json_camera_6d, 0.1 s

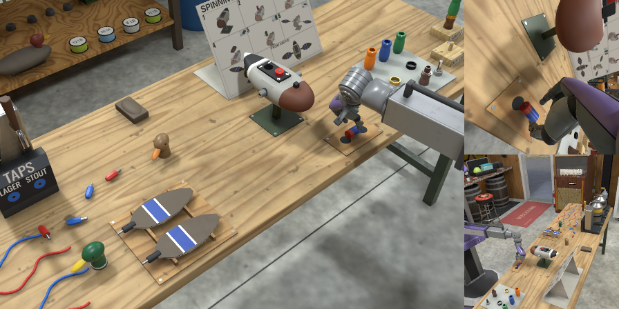R 338 -90 1478, 53 55 64, -53 -38 76, 21, tips 15 20 122, 16 76 123, 7 36 87, -8 32 78, -18 32 70. Base. Camera 1043, -1 -71 -71
{"arm": {"position": [0.338, -0.090, 1.478], "rotation": [-0.658, 0.748, -0.091, -0.532, -0.376, 0.759], "gripper": 0.021, "thumb": [0.015, 0.020, 0.122], "index": [0.016, 0.076, 0.123], "middle": [0.007, 0.036, 0.087], "ring": [-0.008, 0.032, 0.078], "little": [-0.018, 0.032, 0.070]}, "base": [0.000, 0.000, 0.000]}

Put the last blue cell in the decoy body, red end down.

{"arm": {"position": [0.340, -0.095, 1.478], "rotation": [-0.714, 0.666, -0.217, -0.530, -0.311, 0.789], "gripper": 0.021, "thumb": [0.015, 0.020, 0.122], "index": [0.016, 0.076, 0.123], "middle": [0.007, 0.036, 0.087], "ring": [-0.008, 0.031, 0.078], "little": [-0.018, 0.032, 0.070]}, "base": [0.000, 0.000, 0.000]}
